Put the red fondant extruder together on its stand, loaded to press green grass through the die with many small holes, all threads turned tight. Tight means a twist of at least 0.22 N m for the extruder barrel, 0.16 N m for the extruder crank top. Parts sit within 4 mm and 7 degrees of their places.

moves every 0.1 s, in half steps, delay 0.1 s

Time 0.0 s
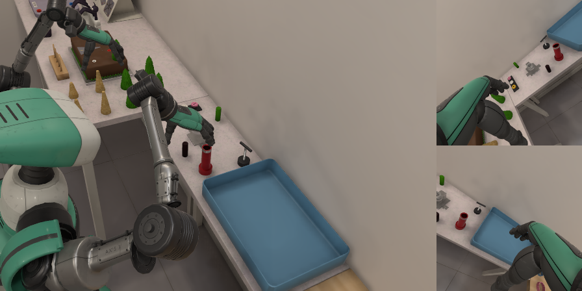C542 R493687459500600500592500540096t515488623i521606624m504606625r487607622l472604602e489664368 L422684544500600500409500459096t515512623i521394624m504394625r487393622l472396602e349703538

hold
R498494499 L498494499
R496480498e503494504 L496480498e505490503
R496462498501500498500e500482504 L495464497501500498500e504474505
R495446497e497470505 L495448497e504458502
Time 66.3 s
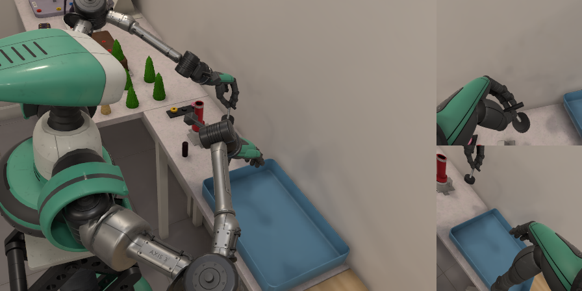C542 R526699446500600500568500573096t515488623i521606624m504606625r487607622l472604602e511668344 L524707536529596494428517433005t515463623i524443625m506443624r490458556l478459551e414643552

L414444557502490501500
L414448557501490503500
L431470548499490502500
L458508530
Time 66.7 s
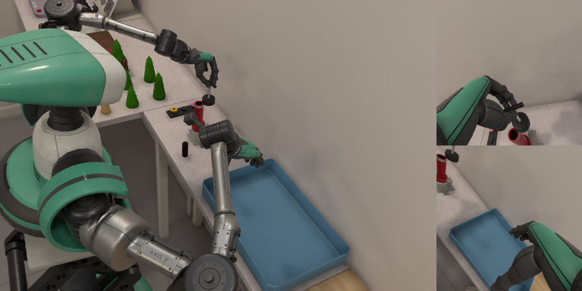C542 R526699446500600500568500573096t515488623i521606624m504606625r487607622l472604602e511668344 L506696548530595496433518428005t515463623i524443625m506443624r490458556l478459551e392654555

L482526513
L495520504
hold
hold
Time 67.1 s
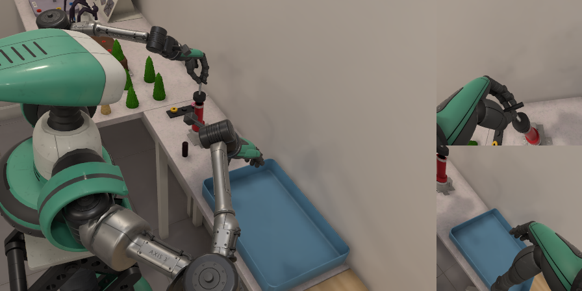C542 R526699446500600500568500573096t515488623i521606624m504606625r487607622l472604602e511668344 L501698552529596496435517426005t515463623i524443625m506443624r490458556l478459551e387663555

hold
hold
L500510500498500499500
L500522500496500500500
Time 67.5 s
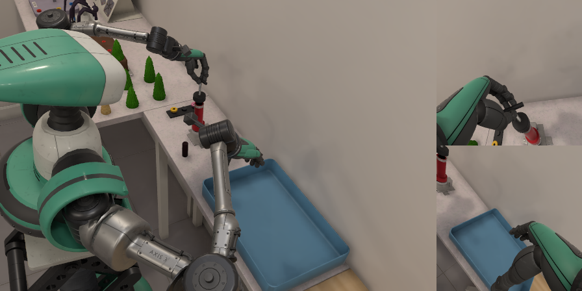C542 R526699446500600500568500573096t515488623i521606624m504606625r487607622l472604602e511667344 L501698552529596496435517426005t515463623i524443625m506443624r490458556l478459551e387663555

L500526500
L499520502
L500518500
L500516500500504500500
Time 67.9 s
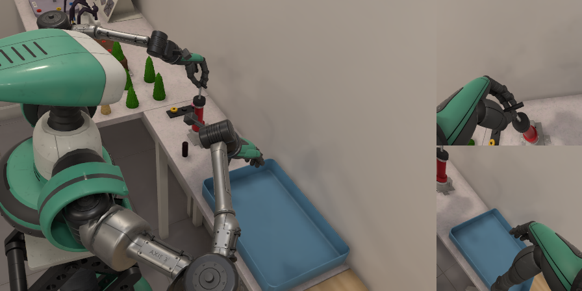C542 R526699446500600500568500573096t515488623i521606624m504606625r487607622l472604602e511667344 L501703553529595494435515426005t515463623i524443625m506443624r490458556l478459551e386665556

L500510500500524500500
L502502501498546499500
L501502503497568501500
L501502503500580500500
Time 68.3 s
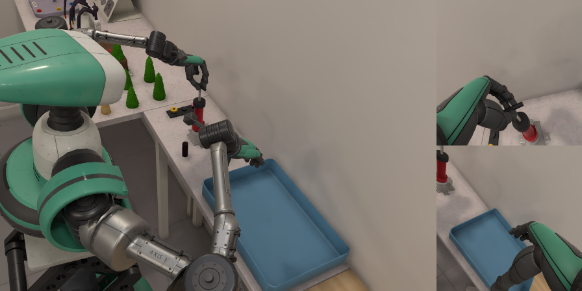C542 R526699446500600500568500573096t515488623i521606624m504606625r487607622l472604602e511667344 L501704553527596488421515441004t515463624i524443625m506443624r490458556l478459551e383672555

L502502501500584500500
L501502503498584499500
L503500504498576499500e537444508
L503500504499562497500t501483493i498511495m500507497r500499500
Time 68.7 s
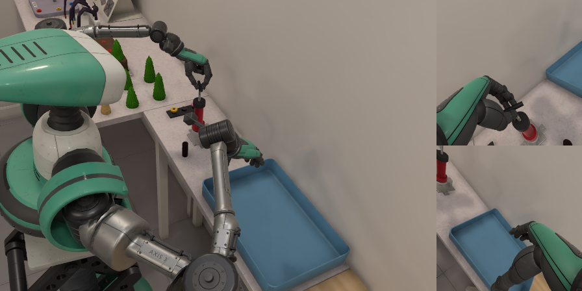C542 R526699446500600500568500573096t515488623i521606624m504606625r487607622l472604602e511668344 L500704553515596475401514494004t516463624i524443625m506443624r490458556l478459551e387665556

L502500501499542497500
L502498501499522497500
hold
hold
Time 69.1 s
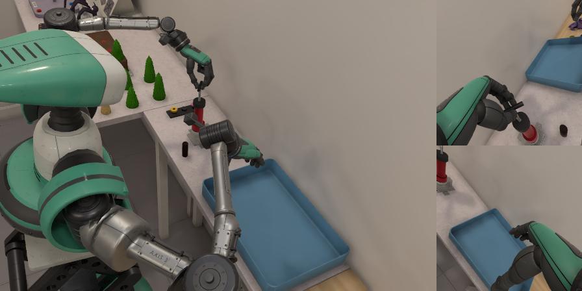C542 R526699446500600500568500573096t515488623i521606624m504606625r487607622l472604602e511668344 L501704553510595471403516519004t516463624i524443625m506444624r490457556l478459551e391662556

hold
L500500500507498504500t500490497i499506498m500503499
L502500501515498506500t500499500i500501500m500501500
L502498501522498509500t500501500i500499500m500499500
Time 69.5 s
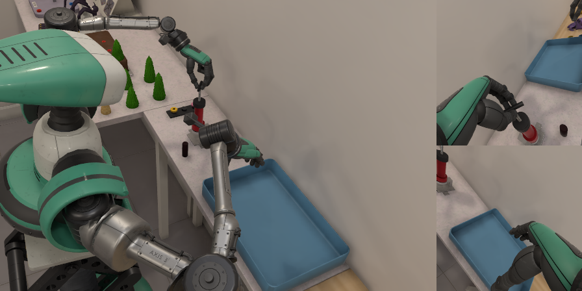C542 R526699446500600500568500573096t515488623i521606624m504606625r487607622l472604602e511668344 L501704553509596474403514519005t516463624i524443625m506443624r490457556l478459551e392661556

L502500501529498510500t500501500i500498500m500498500
L504500505532498512500t499501499m500498499
L508500506530498511500t499502500i500498500m500498500
L511498510519500507500t499508500i500492500m500492500r500501502l500501501
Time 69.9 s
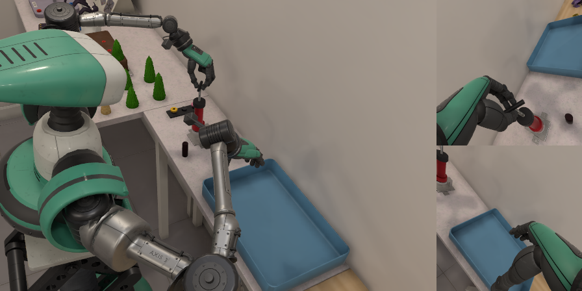C542 R526699446500600500568500573096t515488623i521606624m504606625r487607622l472604602e511668344 L501704554502600494402503519010t516466624i524441625m506441624r490457556l478459551e394654555

L516498513508500502500t499516500i500486500m500486501r500500504l501502505
L520500513t499519500i500483500m500482501r500501504l500501504
L525500508t500518500i500482500m500482500r500503504l501501503
L528500503m500488500r500502504l500500502
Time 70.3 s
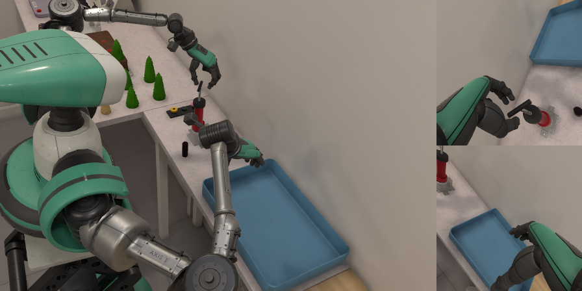C542 R526699446500600500568500573096t515488623i521606624m504606625r487607622l472604602e511668344 L505704557500600500402500519044t515483624i524424625m506424625r490458560l478460555e399650555

L532498499r500501505
L537502494l500500502
L539502489m500499500
L535502475l501500502
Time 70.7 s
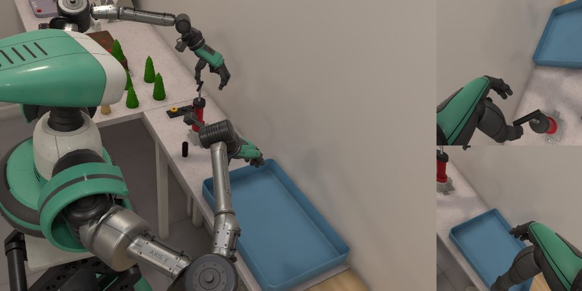C542 R526699446500600500568500573096t515488623i521606624m504606625r487607622l472604602e511668344 L510705556500600500402500519064t515494624i524415625m507415625r490460565l478460557e404648554

L525500464
L508498454t501496501
L487498455t502495501l500500501
L466500465
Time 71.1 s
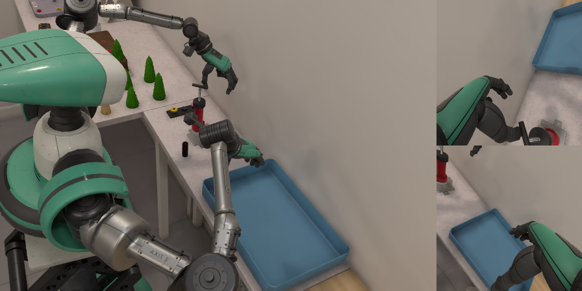C542 R526699446500600500568500573096t515488623i521606624m504606625r487607622l472604602e511668344 L515705549500600500402500520063t512492624i524415625m507415625r490460566l479460559e408644553

L453502482t504498500
L453500505t504502500
L460500525t504504500
L477502540t502506500
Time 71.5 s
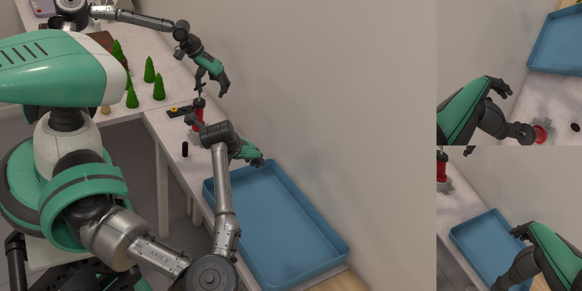C542 R526699446500600500568500573096t515488623i521606624m504606625r487607622l472604602e511668344 L508705546501600500402500519056t516486624i524415625m507415625r490460566l479461559e401647554

L496502547t499507500
L518502543t497507500
L535500532t495505500
L545500512t494502500
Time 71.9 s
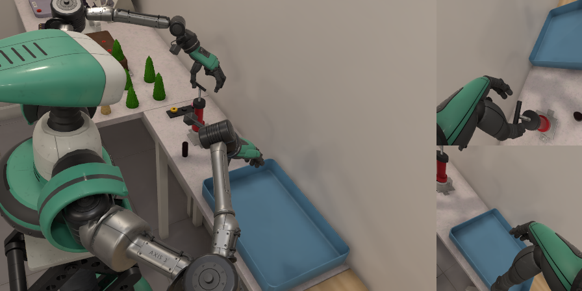C542 R526699446500600500568500573096t515488623i521606624m504606625r487607622l472604602e511668344 L507705555500600500402500519064t520494625i524415625m507415625r490460566l479461559e402648554

L545498492t494499500
L535500471t496496500
L519500458t498494500
L499498454t500493500
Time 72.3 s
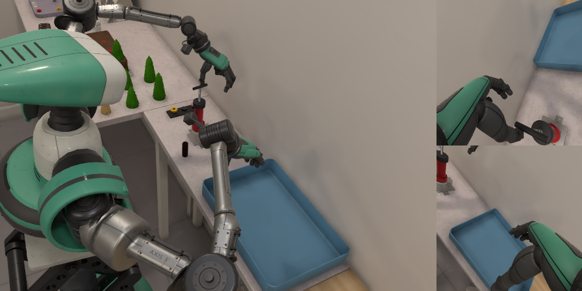C542 R526699446500600500568500573096t515488623i521606624m504606625r487607622l472604602e511668344 L515705554500600500402500519068t513498624i524415625m507415625r490460566l479461559e409646553

L479498458t503493500
L463500472t505495500
L452502489t506499500
L453502512t506502500
